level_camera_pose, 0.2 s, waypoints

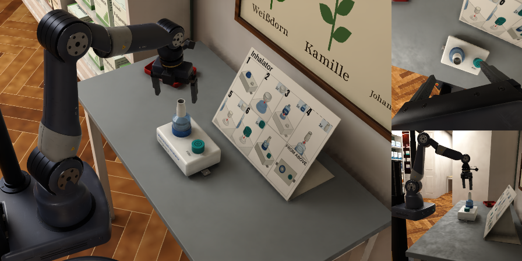R -59 986 1218, 6 100 6, 93 -4 -36, 110. Camera 1217, 0 68 73, 100 0 0
R485746554506600506593496464110

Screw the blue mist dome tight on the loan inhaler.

R475742545521596521593488464110
